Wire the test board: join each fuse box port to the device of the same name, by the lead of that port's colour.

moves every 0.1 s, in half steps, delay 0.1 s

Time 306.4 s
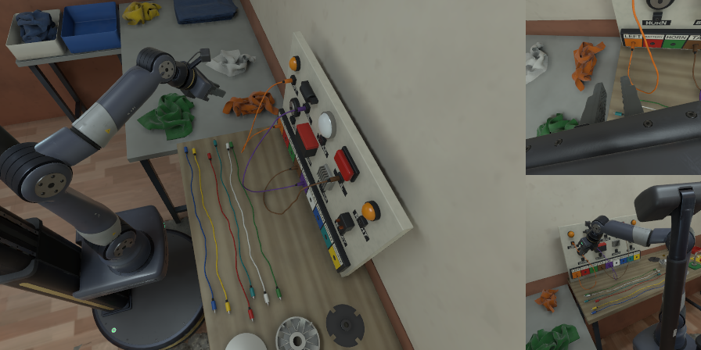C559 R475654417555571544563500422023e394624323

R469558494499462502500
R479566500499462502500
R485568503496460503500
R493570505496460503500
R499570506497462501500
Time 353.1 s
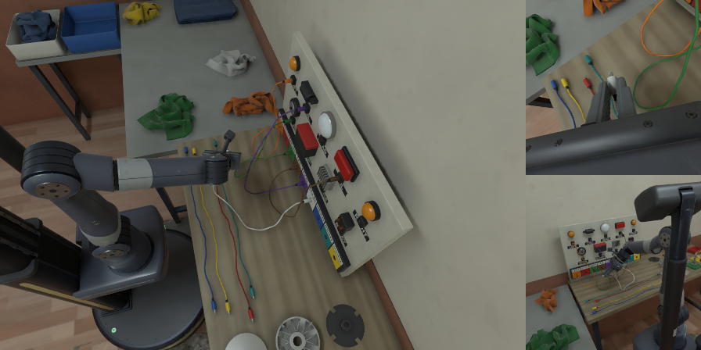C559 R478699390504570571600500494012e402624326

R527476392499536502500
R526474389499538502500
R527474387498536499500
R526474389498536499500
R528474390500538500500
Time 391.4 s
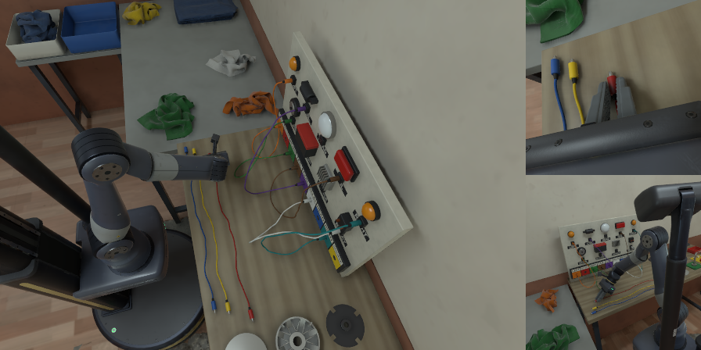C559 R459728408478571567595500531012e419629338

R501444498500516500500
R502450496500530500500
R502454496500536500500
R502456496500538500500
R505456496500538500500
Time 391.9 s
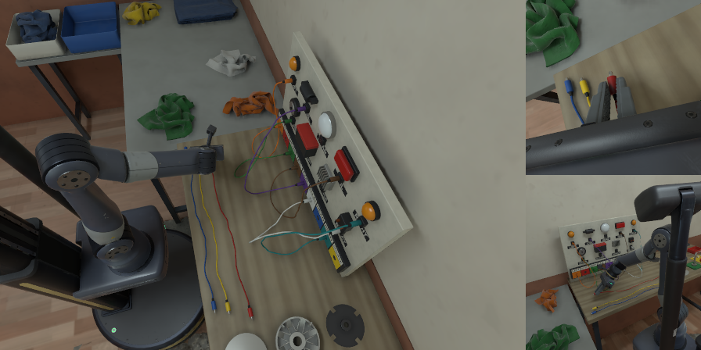C559 R459716408491571570599500512012e407625331

R507456495500538500500
R511458492500538500500
R514460492500538500500
R519462490500536500500
R525466488500536500500
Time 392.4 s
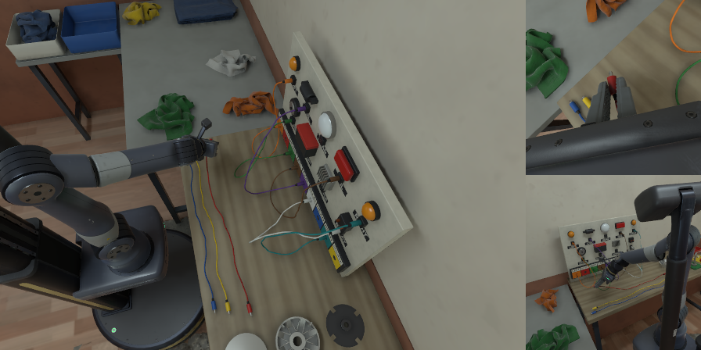C559 R462704406519571568596500473012e392624322

R531474489500538500500
R536482492500540500500
R539490499500538500500
R544494503502538501500
R543498505502538501500
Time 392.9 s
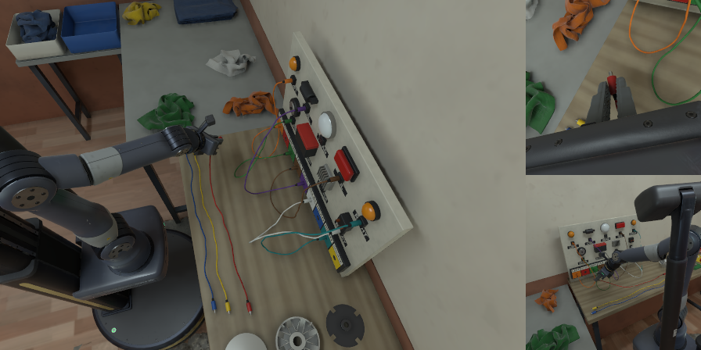C559 R472698405542571557581499442012e389624319

R543500505500540500500
R544502508500540500500
R544502508500538500500
R542504507500538500500
R541506509500540500500
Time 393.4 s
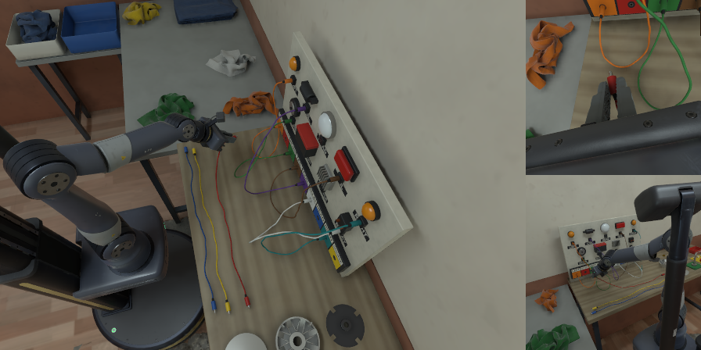C559 R483699407559571539556500417012e396624326

R541506509500540500500
R544506511500536500500
R564510517500524500500
R585516524500512500500
R598518526
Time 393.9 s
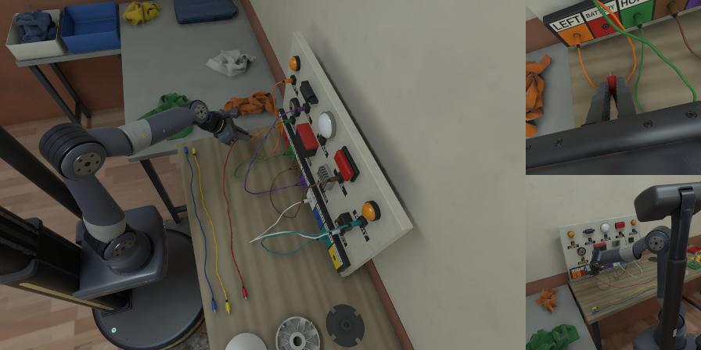C559 R498701411567571520529500404012e407626339

R598516526
R585514524503500499500
R563510518
R535502507
hold
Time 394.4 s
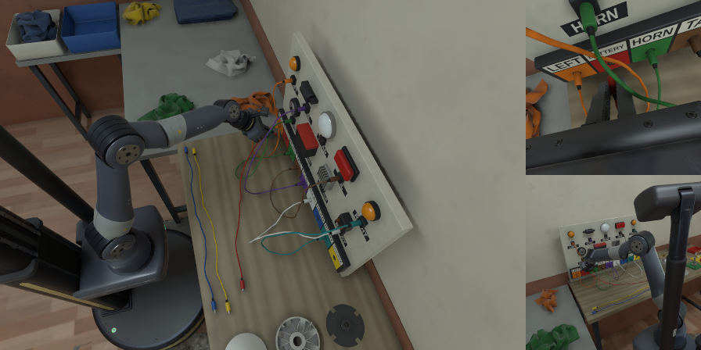C559 R520705417568571520528500404012e422633351

hold
hold
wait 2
R496500498
hold
hold
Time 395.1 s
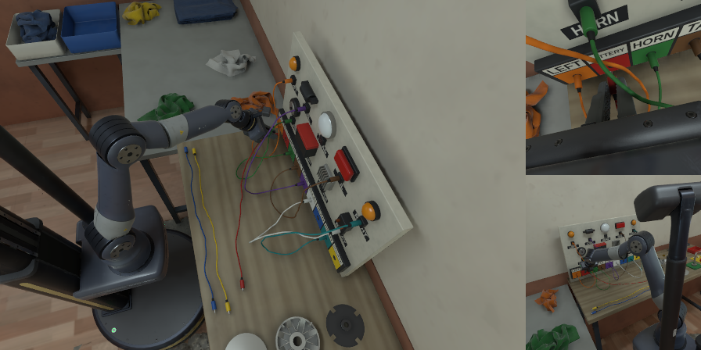C559 R520705417568571520528500404012e423634351

hold
R504514500
R509530500501500498500
R512538502500500496500
R512532502
R515524501501500498500
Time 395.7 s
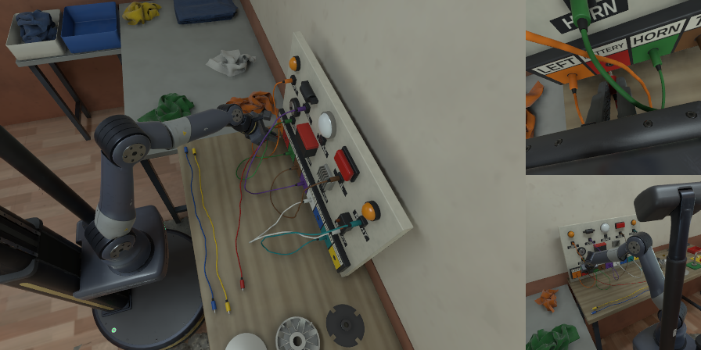C559 R522710418569570520528500404012e425635353

R520512502
R517502502
R514498503
R514498503
R514498503
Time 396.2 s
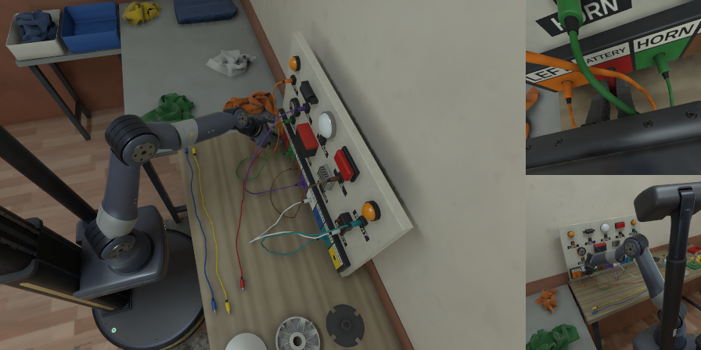C559 R526714419569569521528500404012e429638356

R514498503
R519498503
R522498505
R524498506
R520498504
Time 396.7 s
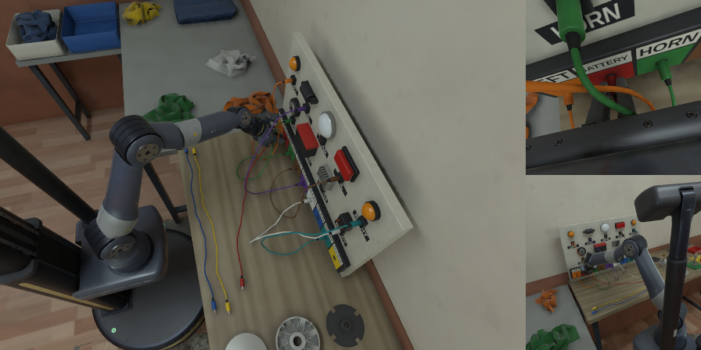C559 R528714420568570520528500404012e431639357

hold
hold
R506498501
R496498498
R495498497
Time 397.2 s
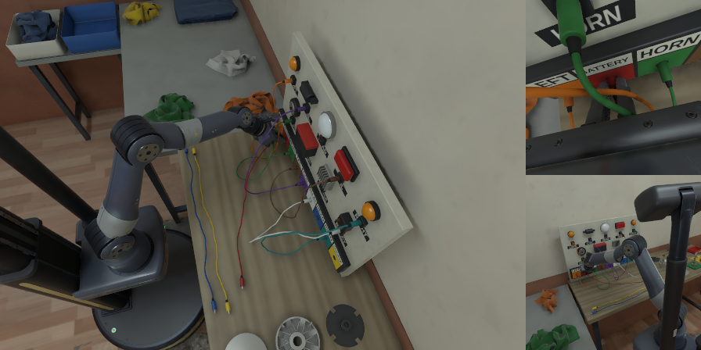C559 R529714420569570520528500404012e431639357

hold
hold
R497498496500500500511
hold
hold
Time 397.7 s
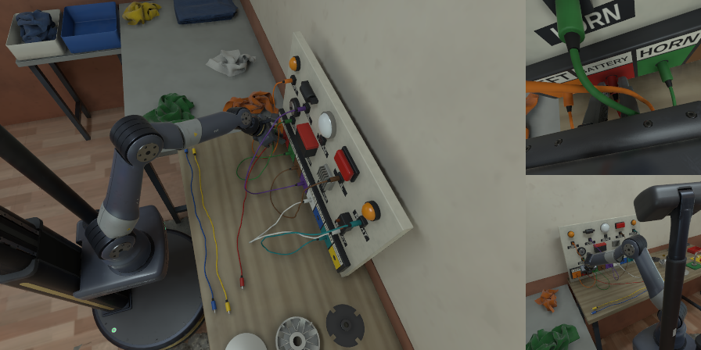C559 R528714420569569521528500404021e431639357

hold
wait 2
R479486493
R458474486
R432466479
R413464471
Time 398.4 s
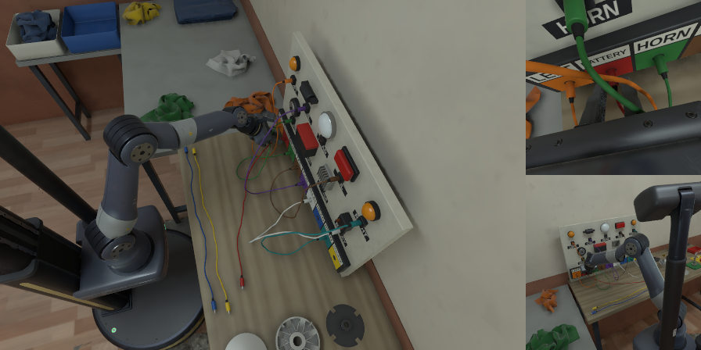C559 R525712419569569521528500404023e427636354

R404462468
R401466469500502500500
R403470470500508500500
R401472469499516502500
R405474466499526502500
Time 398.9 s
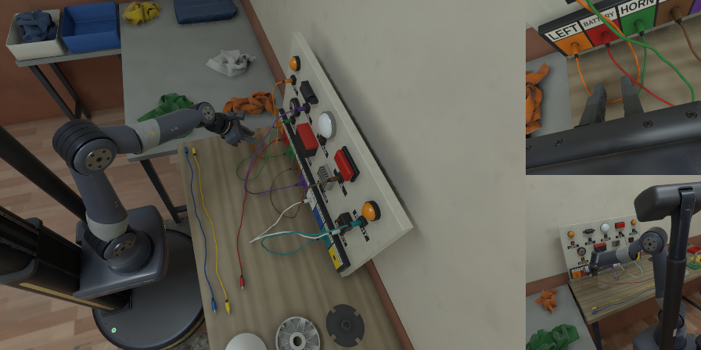C559 R499703411570568519526500404023e409627341

R410476460499534502500
R420478445499538502500
R435482431499538502500
R456488414499540502500
R477494403499540502500
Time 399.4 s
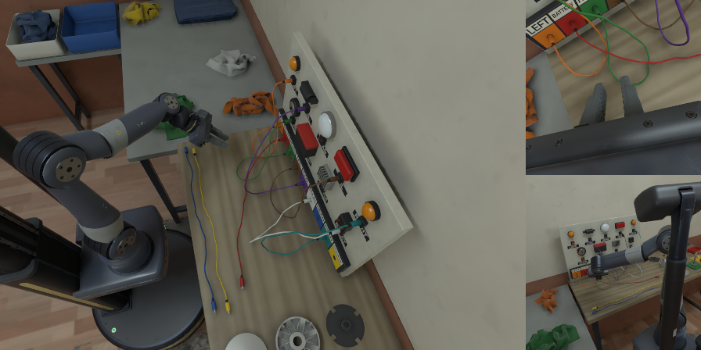C559 R478697401572569501501500400023e398624331

R498500399499540502500
R513504400499538502500
R522506401499538502500
R522508401500538500500
R522506401500538500500
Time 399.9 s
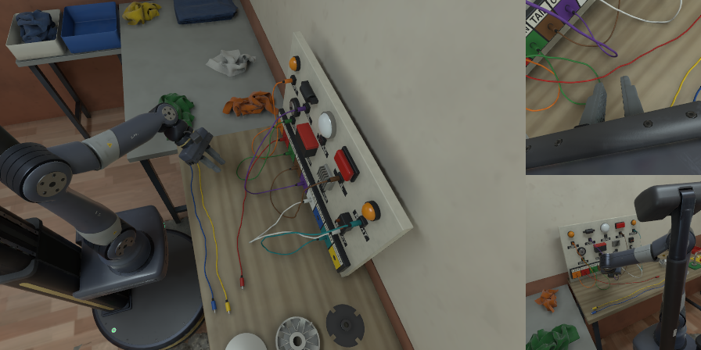C559 R476697373566570473463500407023e394624323

R524506402500538500500
R525506400500538500500
R523506403500538500500
R523506403499538502500
R524506402499538502500
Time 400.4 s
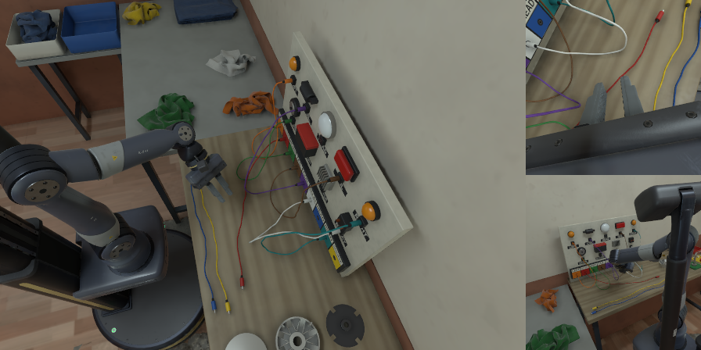C559 R481698349555570454436501424023e393624323

R525506400500538500500
R522506401500538500500
R523508403500536500500
R524508402498536499500
R524514402498538499500
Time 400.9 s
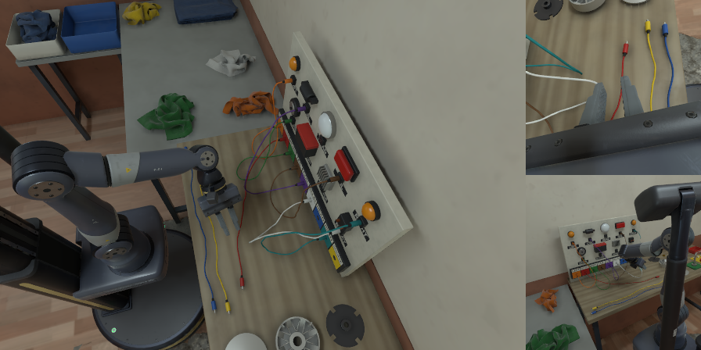C559 R488701320533571438412500453023e399624325

R524522406500536500500
R522540414500534500500
R518556425500532500500
R512560452500520500500
R505552478
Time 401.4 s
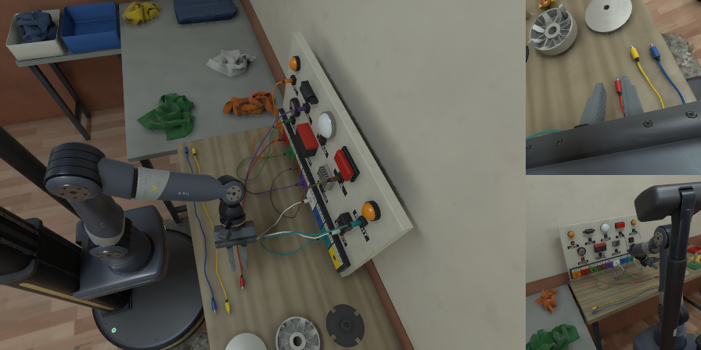C559 R493709296511571430401500485023e414626326

R501530494
hold
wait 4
R500500500
hold
hold
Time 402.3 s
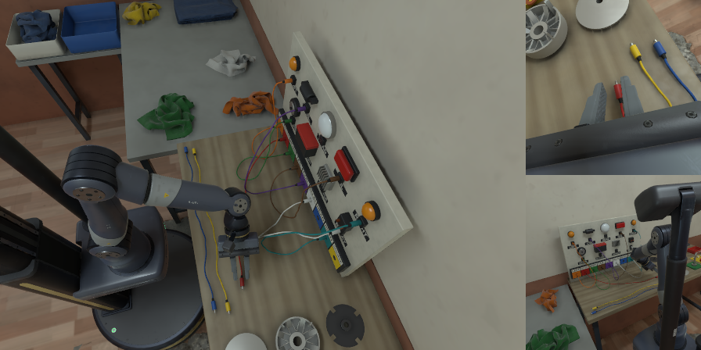C559 R494716293509571430401500487023e420628326

hold
R500522496
R499542493
R499546493
R499538497
R500530500
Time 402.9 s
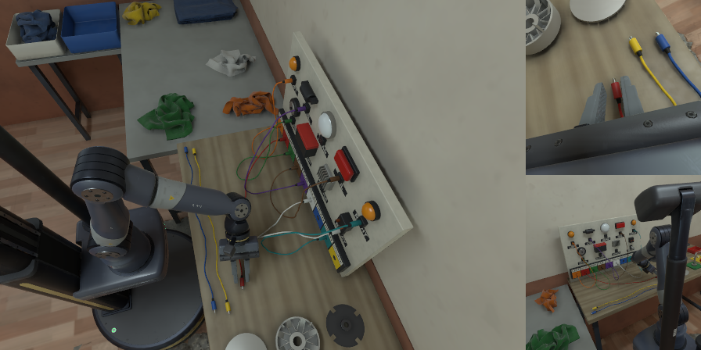C559 R494722292509571430401500487023e424629326

R500522500
R498512499
R498504499
hold
R500500500500500500477
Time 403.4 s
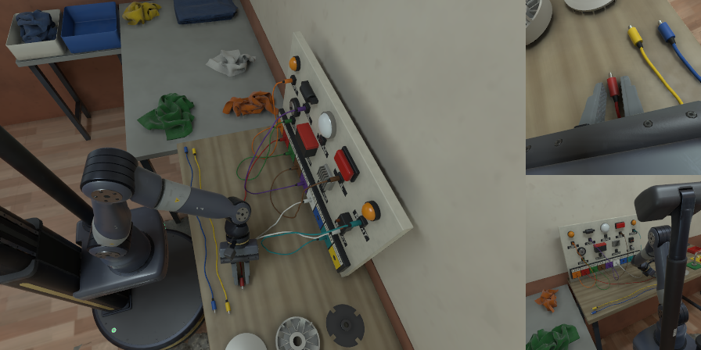C559 R494728292509571430401500487023e427630327

hold
hold
hold
hold
hold
R499476502
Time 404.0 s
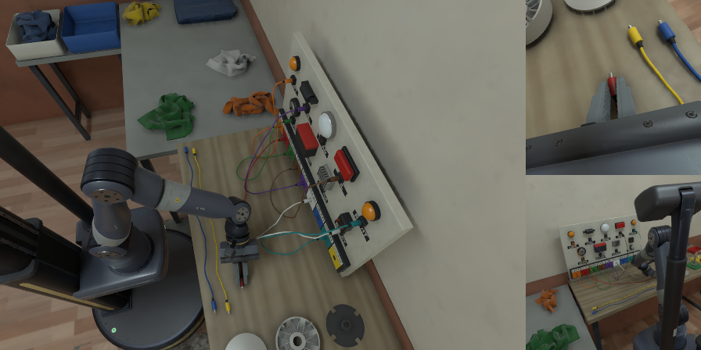C559 R494728292509571430401500487012e427630327

R498450504500498500500
R496430511500484500500
R496422520500470500500
R492422532500464500500
R489428544500462500500
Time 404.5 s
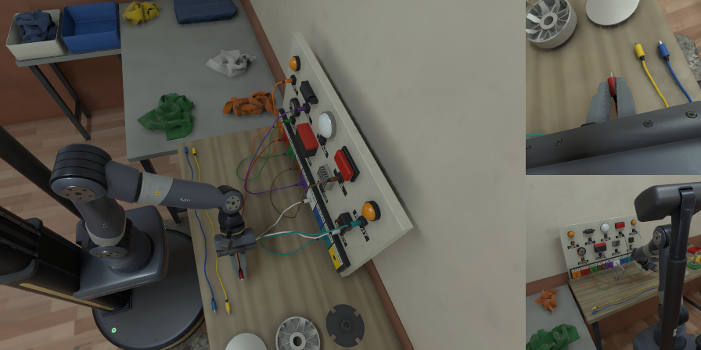C559 R493713296519571432404500473012e415626326

R488438555500462500500
R488446564500462500500
R486456572500462500500
R484466576500462500500
R484468576502462501500
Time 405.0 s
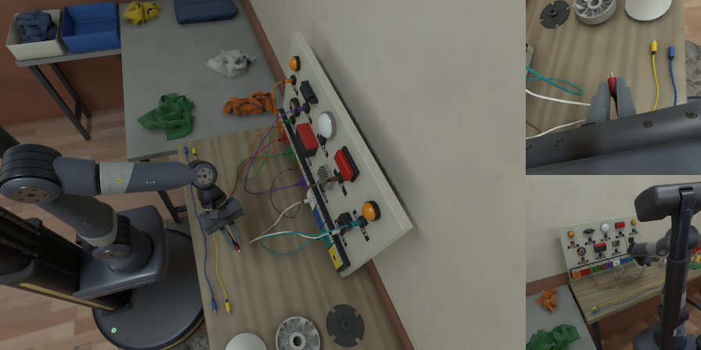C559 R490698313542570443420500441012e394624323

R484470576502462501500
R485470578502462501500
R485470578500462500500
R485470578501462498500
R485472578503462499500
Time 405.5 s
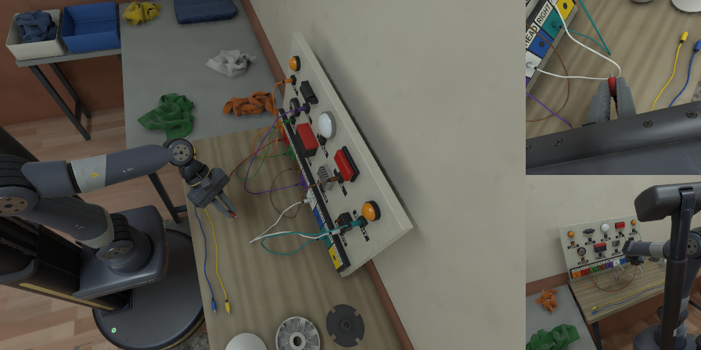C559 R486691332558571459442499418012e383625317

R485472578502462501500
R487470577500462500500
R494472579500462500500
R503474579502462501500
R520476577502462501500
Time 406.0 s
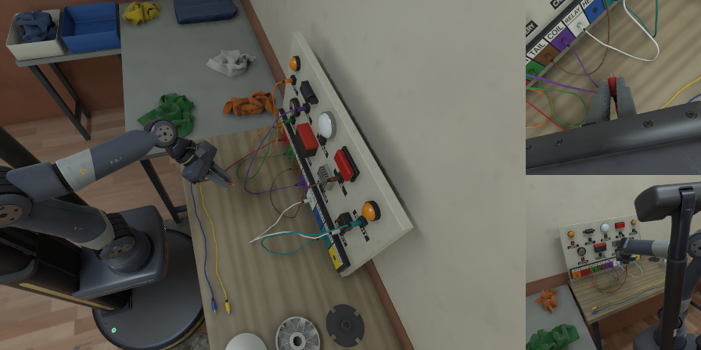C559 R483682355569571484478500402012e380626311

R534478571500462500500
R551486562501462498500
R564492551501462498500
R574496540502462501500
R580500532502466501500
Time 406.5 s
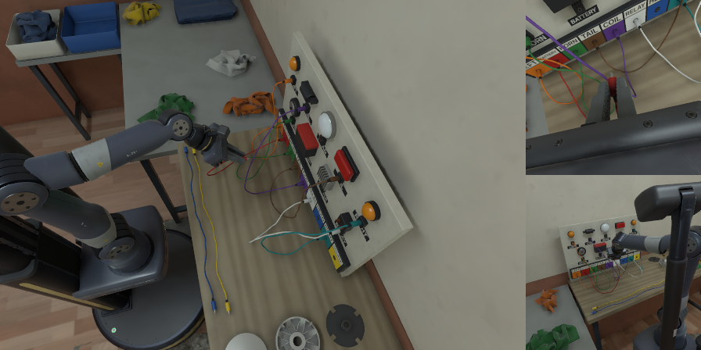C559 R493678372570571507510500401012e386624317

R592502527501476498500
R599504527499488497500
R601504528
R598504529
R583504523
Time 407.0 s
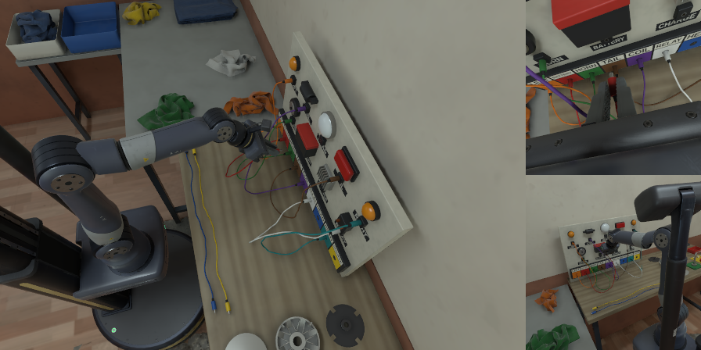C559 R521679381567571520528500404012e405625329

R559502516
R530500507
hold
hold
R498498499
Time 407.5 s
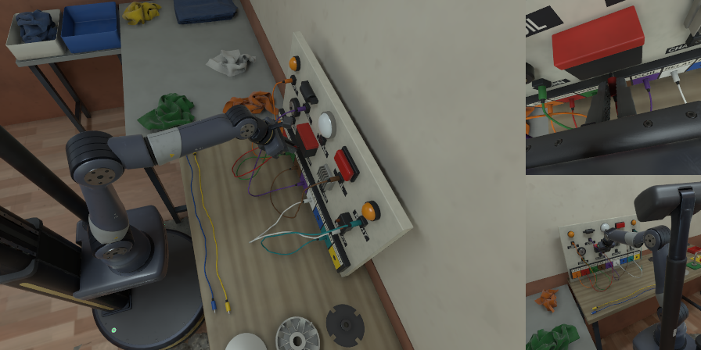C559 R532680384568571520528500404012e418628335

R500502500
R504516500
R509530500
R512538502
R512536502
R514522503
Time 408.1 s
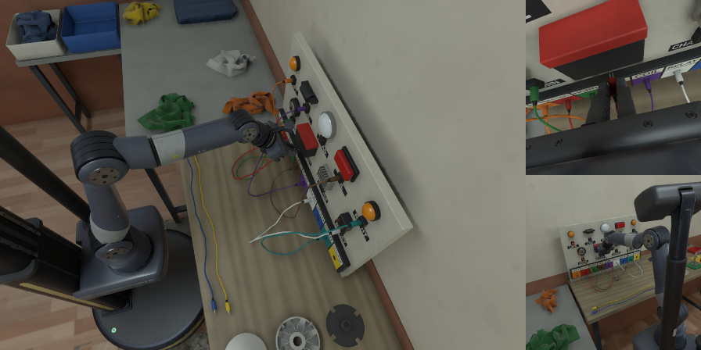C559 R534685385568571519528500404012e420629336

R518512505
R516504504
R514500503
R512498502
R514498503
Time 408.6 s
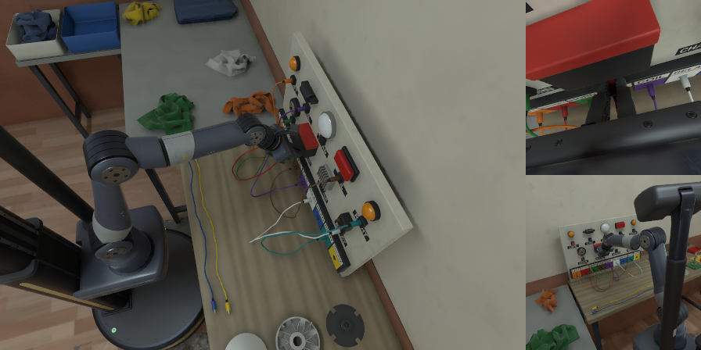C559 R538689386568571519528500404012e424631338

R516496504
R519498503
R520498504
R520498504
R519498503502500496500
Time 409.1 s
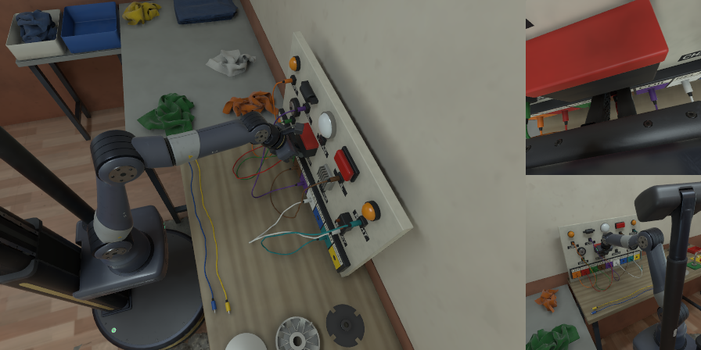C559 R540689387567572519528500404012e427632340

hold
hold
R506498501
R496498498
R495498497
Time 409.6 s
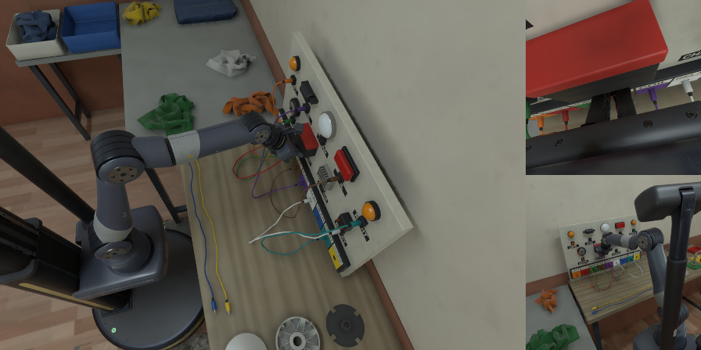C559 R540689387567572519528500404012e427632339

hold
hold
R496498498500500500511
hold
hold
hold
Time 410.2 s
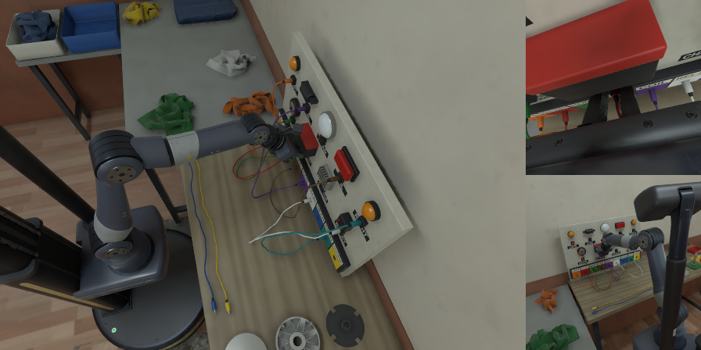C559 R540689387568571520528500404022e426631339

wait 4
R499498497
hold
hold
hold
R480488491
R456478485
R430472478
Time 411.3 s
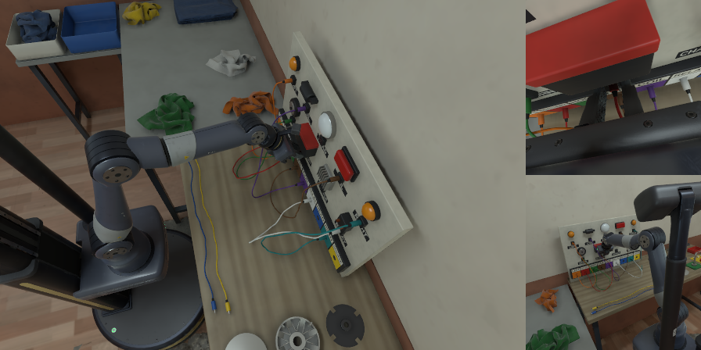C559 R537687386568571520528500404023e425631338

R411476472
R401480469
R399484468
R398488470499508502500
R401492469499516502500
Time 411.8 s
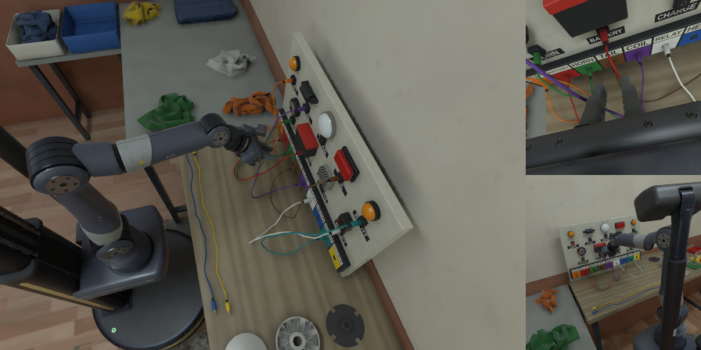C559 R513682378568571519528500404023e403625328

R405494466499524502500
R408496464500532500500
R417500452500536500500
R426504439499538502500
R444508424501538503500
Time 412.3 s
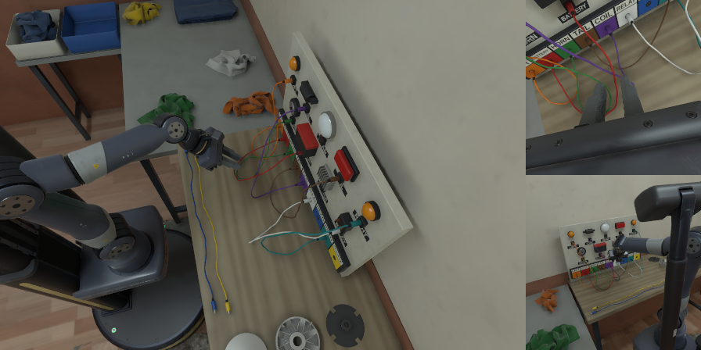C559 R488681368571570501501500400023e385625315

R460514414499538502500
R478518406499538502500
R493520405500538500500
R502522405500538500500
R505524403499538502500
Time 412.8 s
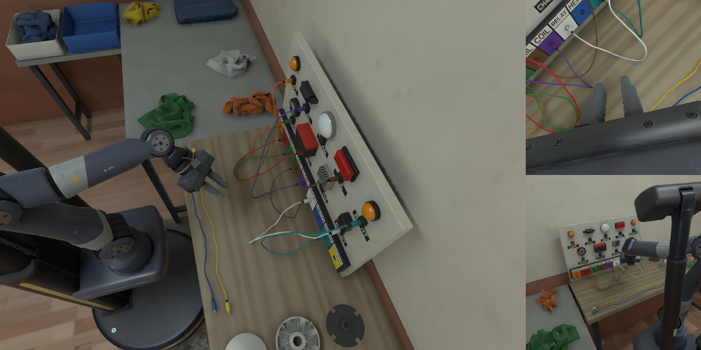C559 R480686344567571477467501406023e375627309

R507524404499538502500
R507522404500538500500
R507522404498538499500
R509522405498536499500
R509524405499536502500
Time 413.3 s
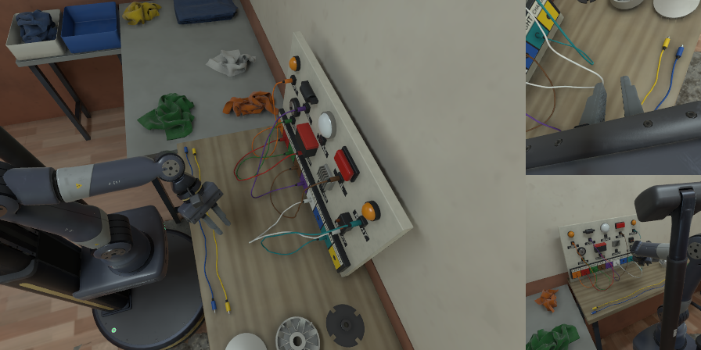C559 R482692318555571456437501423023e374626315

R507524404499536502500
R507524404500538500500
R507526404498538499500
R509532405498538499500
R509538409500536500500
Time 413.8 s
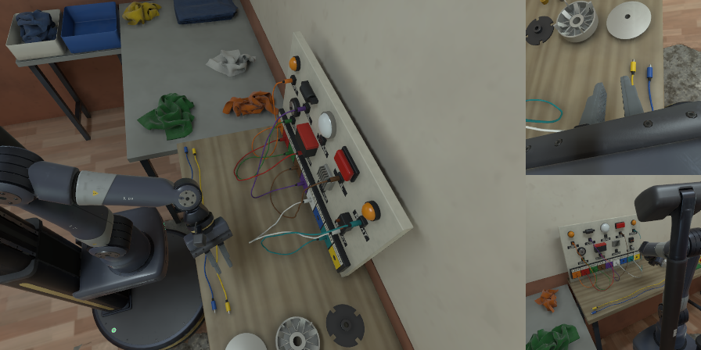C559 R483698295539571441416500445023e383625322

R507552420500534500500
R506564435497530501500
R504564459499518502500
R502554480500506500500
R499532493
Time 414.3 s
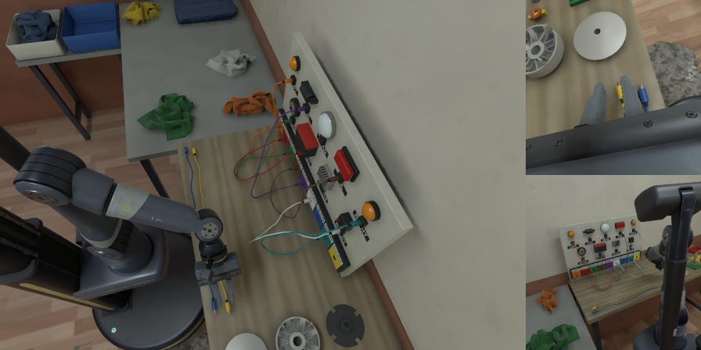C559 R484714276520571433404500471023e402624322

hold
hold
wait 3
R502500501
hold
hold
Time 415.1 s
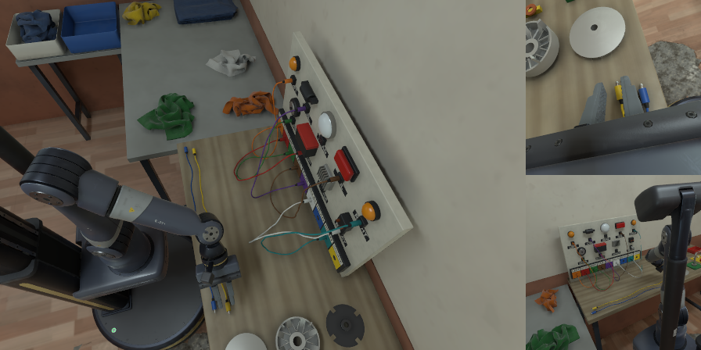C559 R484716276521571432404500471023e405625322

hold
R499520497
R497542496
R499546497
R498538499
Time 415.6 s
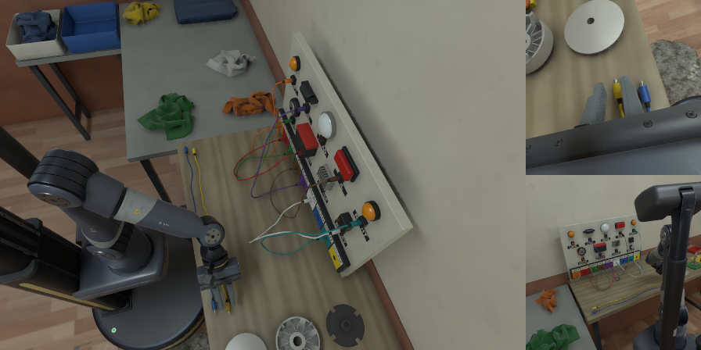C559 R484722275521571433404500471023e409625322

R498530499
R500524500
R500514500
hold
hold
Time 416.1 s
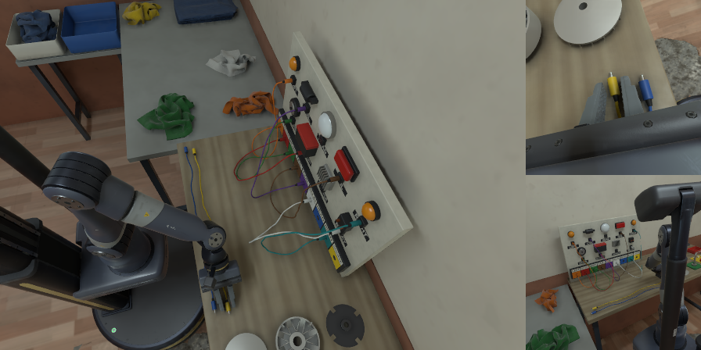C559 R484728275521571432404500470023e414626321

R500500500500500500477
hold
hold
hold
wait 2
R500474500
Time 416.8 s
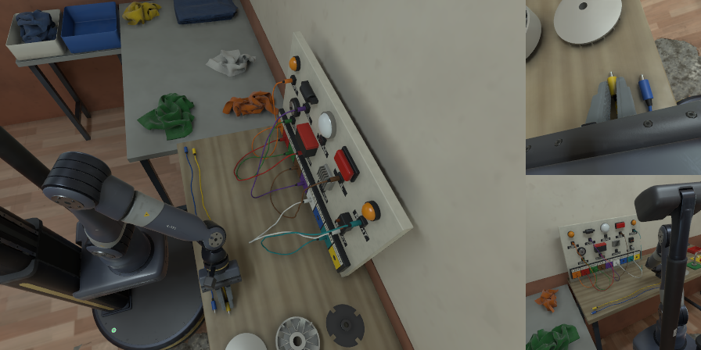C559 R484728275521571432404500470011e415626321

R502450501500496500500
R504444502500484500500
R504448502500472500500
R506450506500464500500
R510450507501462498500
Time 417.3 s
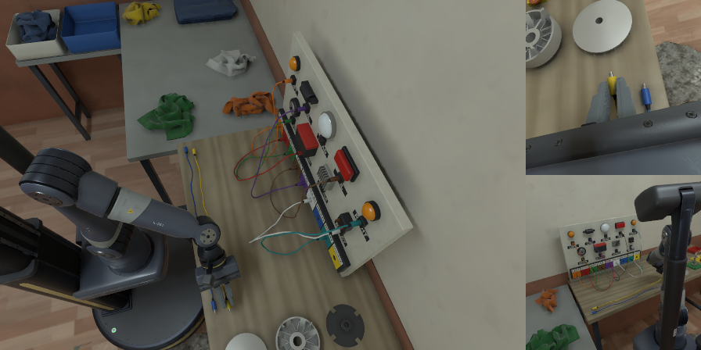C559 R485718276528571435408500460011e403624322

R515450510501462498500
R516454513500462500500
R522458519498462499500
R525462521500462500500
R530470525500462500500
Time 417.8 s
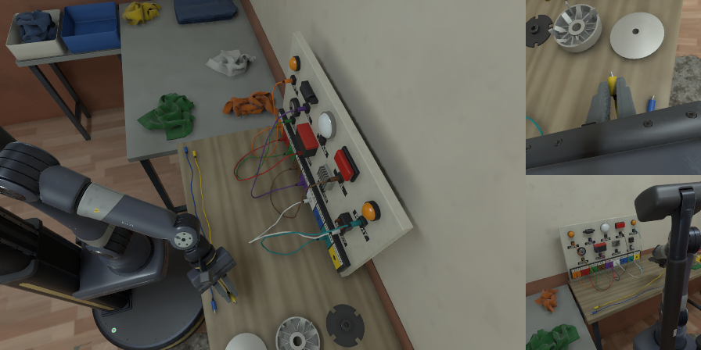C559 R489705279549571449428500431011e388624324

R534476525500464500500
R538482527500462500500
R540486526500462500500
R543490526498462499500
R544494524500462500500
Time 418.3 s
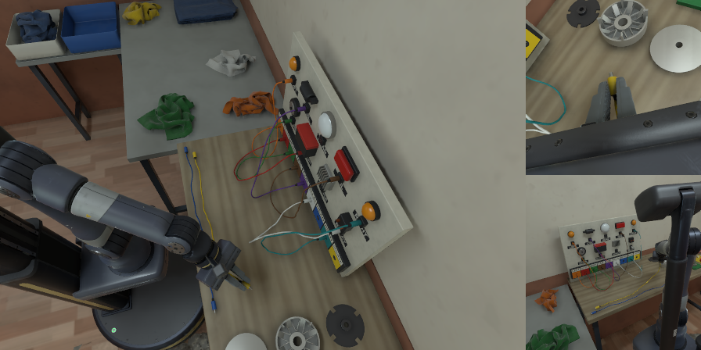C559 R497699286562571467453500412011e387624325

R543498521500462500500
R546498520501462498500
R548500521501462498500
R547502519500462500500
R548504517498462499500
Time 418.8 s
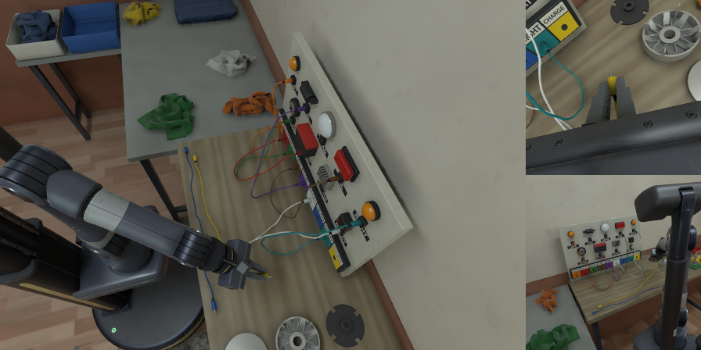C559 R511698292570571492489500401011e397624322

R546506516499462497500
R546506516501462498500
R550508516500464500500
R568512521500476500500
R586516526500490500500
